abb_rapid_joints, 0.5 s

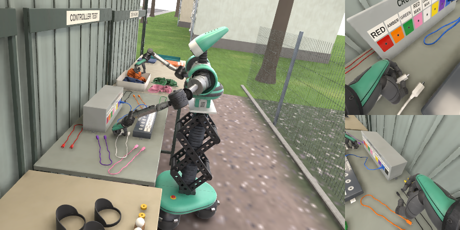R joints 36 57 -2 82 87 -92 -21, 488 -408 1071, -15 26 -96, 87 49 0, 14, tips 18 26 107, 17 67 107, 6 43 74, -10 40 66, -22 40 59. L joints 73 63 -104 84 115 -21 -18, 503 281 814, -10 -26 -96, -93 37 0, 1, tips 18 -35 105, 19 -58 106, 6 -44 64, -10 -41 58, -22 -41 52. Torso joints 317. Base. Camera 237 1923 1646, -3 -93 -36, -99 -2 13
T_ROB_R: MoveAbsJ [35.9,57.4,-2.2,82.2,87.3,-91.5,-21.4], vmax, fine, tool0;
T_ROB_R: g_MoveTo 14.3;
T_ROB_R: Set_thumb [17.6,26.2,106.7];
T_ROB_R: Set_index [17.5,67.5,107.5];
T_ROB_R: Set_middle [6.3,43.4,74.5];
T_ROB_R: Set_ring [-10.0,40.0,66.2];
T_ROB_R: Set_little [-21.6,39.6,59.4];
T_ROB_L: MoveAbsJ [72.6,63.5,-103.9,84.5,115.3,-21.4,-18.4], vmax, fine, tool0;
T_ROB_L: g_MoveTo 1.1;
T_ROB_L: Set_thumb [18.4,-34.9,104.7];
T_ROB_L: Set_index [19.1,-58.1,106.1];
T_ROB_L: Set_middle [6.5,-44.0,63.9];
T_ROB_L: Set_ring [-9.6,-40.7,57.7];
T_ROB_L: Set_little [-21.5,-40.6,52.1];
Set_torso [317.0];
Set_base [0.0,0.0,0.0];

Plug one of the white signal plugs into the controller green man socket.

T_ROB_R: MoveAbsJ [35.7,57.5,-2.0,82.4,87.4,-91.6,-21.3], vmax, fine, tool0;
T_ROB_R: g_MoveTo 14.4;
T_ROB_R: Set_thumb [17.6,26.1,106.7];
T_ROB_R: Set_index [17.1,66.7,107.8];
T_ROB_R: Set_middle [6.0,43.6,75.0];
T_ROB_R: Set_ring [-10.0,40.1,66.5];
T_ROB_R: Set_little [-21.4,39.6,59.5];
T_ROB_L: MoveAbsJ [83.5,68.9,-109.7,93.6,108.6,-24.3,-8.4], vmax, fine, tool0;
T_ROB_L: g_MoveTo 0.0;
T_ROB_L: Set_thumb [19.9,-51.0,95.2];
T_ROB_L: Set_index [22.1,-42.1,97.2];
T_ROB_L: Set_middle [6.5,-45.0,62.9];
T_ROB_L: Set_ring [-10.2,-42.4,54.9];
T_ROB_L: Set_little [-21.5,-41.6,51.1];
Set_base [0.0,0.1,0.0];
